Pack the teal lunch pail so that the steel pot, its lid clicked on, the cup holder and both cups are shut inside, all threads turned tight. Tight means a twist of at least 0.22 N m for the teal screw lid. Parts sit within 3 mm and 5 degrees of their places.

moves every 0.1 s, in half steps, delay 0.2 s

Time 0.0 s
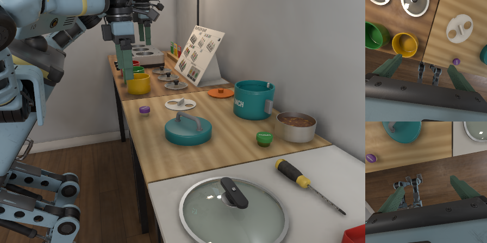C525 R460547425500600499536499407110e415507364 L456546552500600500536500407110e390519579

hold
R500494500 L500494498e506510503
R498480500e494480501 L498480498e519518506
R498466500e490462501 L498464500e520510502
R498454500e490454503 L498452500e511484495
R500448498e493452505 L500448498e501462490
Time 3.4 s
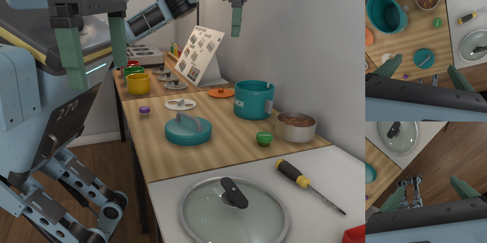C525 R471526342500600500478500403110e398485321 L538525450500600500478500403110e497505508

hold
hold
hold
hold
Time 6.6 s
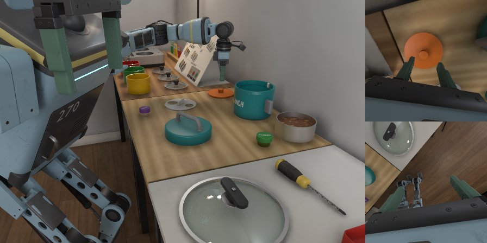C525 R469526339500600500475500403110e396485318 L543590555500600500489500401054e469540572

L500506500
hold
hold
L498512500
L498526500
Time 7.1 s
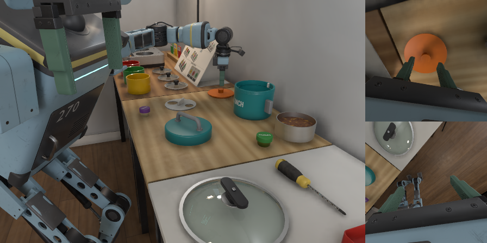C525 R469526339500600500475500403110e396485318 L543595556500600500488500401054e468542572

L498536500
L498540500
L500534500
L500524500
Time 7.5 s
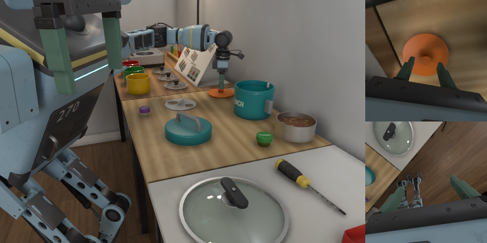C525 R469526339500600500475500403110e396485318 L543600556500600500489500401054e468543573

L500512500
hold
hold
L500500500500500500460
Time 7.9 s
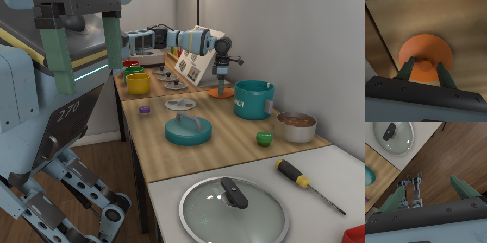C525 R469526339500600500475500403110e396485318 L543605556500600500489500401054e468544573

L500500500500500500460
L500500500500500500460
L500500500500500500470
L500498500
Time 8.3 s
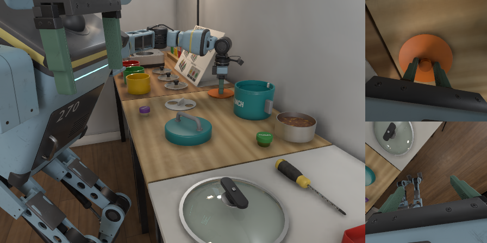C525 R469526339500600500475500403110e396485318 L543605556500600500489500401030e468544573

L500486500
L500468500
L496444500
L490422501
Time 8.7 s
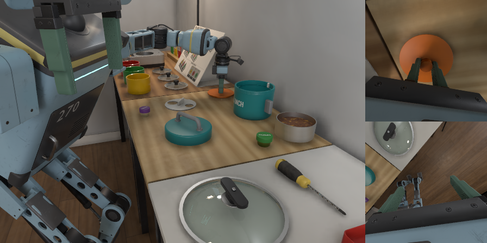C525 R470526339500600500475500403110e396485318 L543604556500600500489500401026e468544573

L480406504
L475398507
L473404507
L472418505
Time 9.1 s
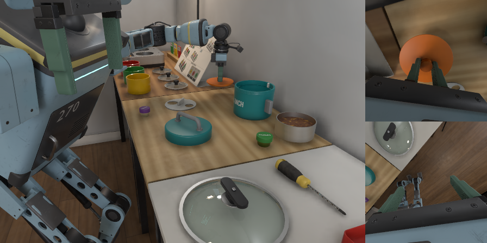C525 R469526339500600500475500403110e396485318 L541591556500600500488500401026e466541574

L476442505
L482466504
L490484503
hold
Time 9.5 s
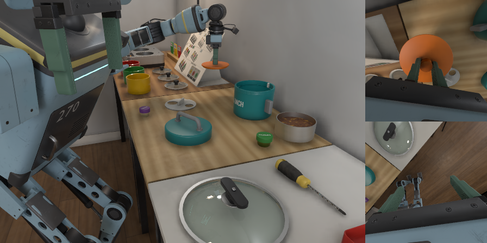C525 R469526339500600500475500403110e396485318 L534570558500600500488500401026e463539575

hold
hold
B503500495
B511501481
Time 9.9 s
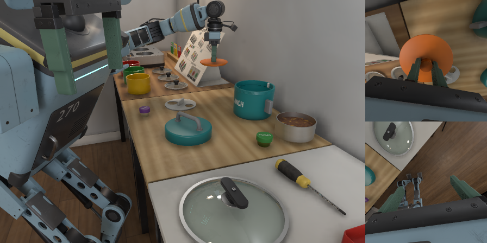C525 R469526339500600500475500403110e396485318 L533568558500600500488500401026e463539575

B520501465
B525501456
B523501460
B515501476
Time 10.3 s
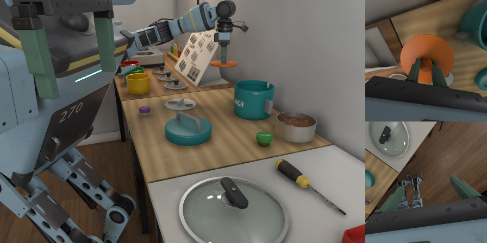C525 R467526333500600500468500405110e394485318 L547568547500600500481500402026e474539570

hold
hold
hold
hold
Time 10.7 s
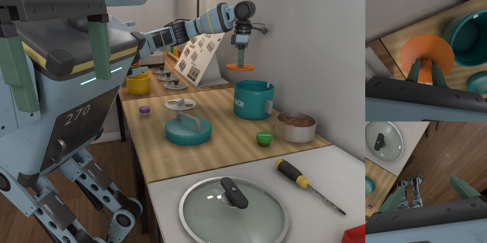C525 R466526327499600500463500407110e391485316 L559568536500600501475500403026e492539562

hold
hold
hold
L504496483500498500500
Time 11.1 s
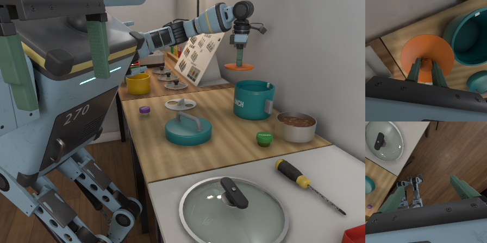C525 R466526327500600500463500407110e390485316 L558568536500600500475500403026e490539562

L511492460500494500500
L518480433500488500500
L524468411500482500500
L528464396500476500500
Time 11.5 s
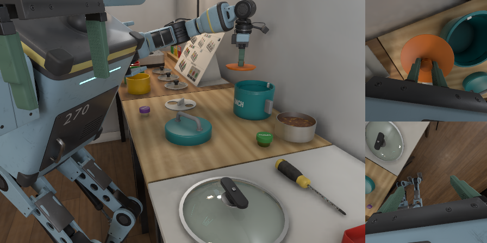C525 R466526327500600500463500407110e390485316 L560567530500600500479500402026e493538561

L532464392500470500500
L531468390500466500500e560472431
L531472386500464498500e558472425
L531484384500464498500e551474422
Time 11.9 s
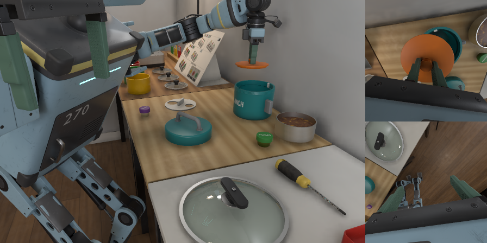C525 R466526327500600500463500407110e391485316 L566559507500600500499500400026e506534549

L533498383500464500500e547472416
L531516388500464498500e541480419
L530534394498464498500e535494423
L527562406498466498500e529510434
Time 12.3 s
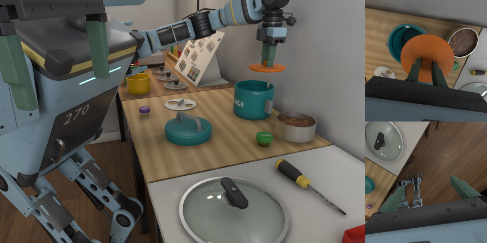C525 R466526327500600500463500407110e391485316 L573557481499600501526501404026e517528531

L523580419500470498500
L517594440500474500500
L511594456498478500500
L507574473498486498500
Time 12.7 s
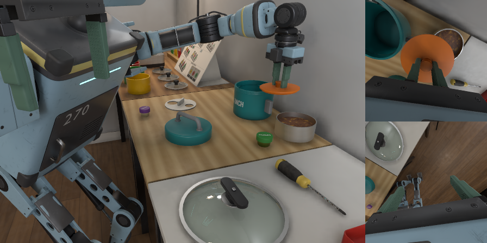C525 R466526327499600500463500407110e391485316 L578569463500600500547500412026e524529515

L504548485500492498500
L502522496
L500508500
hold
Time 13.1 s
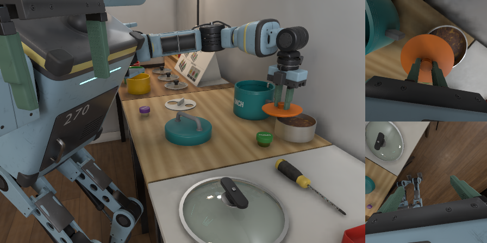C525 R466526327500600500463500407110e391485316 L580585456500600500558500418026e526537511

hold
L500498500502500502500
hold
L500498500506500503500
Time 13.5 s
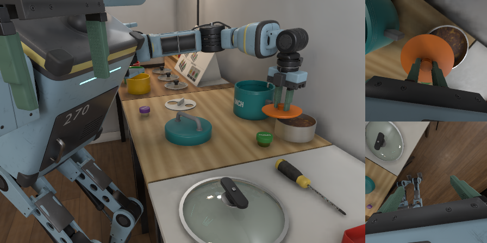C525 R466526327500600500463500407110e391485316 L580586456500600500558500418026e526537511

L500498500509500507500
L500500498507500505500
L500500500504500504500
hold
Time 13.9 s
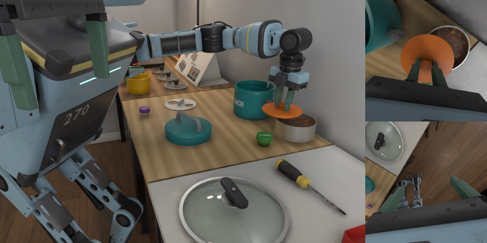C525 R466526327500600500463500407110e391485316 L580585456496600505558506419026e527537507

L500500500
hold
hold
L513502494
L531504488
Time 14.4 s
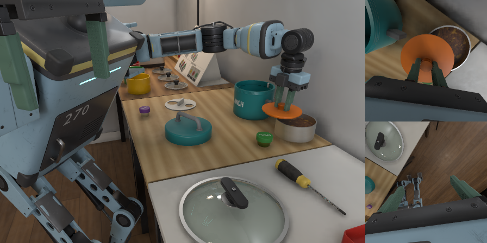C525 R466526327500600500463500407110e391485316 L580585456495600506558508419026e527537506

L546508483
L552512480
L539516485
L519520494
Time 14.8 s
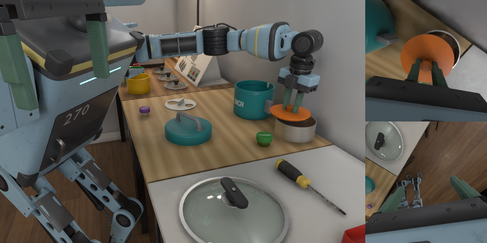C525 R466526327500600500463500407110e391485316 L588587453494600506558508419026e528538497

L506520499
L502518500
L500516500
L500516500
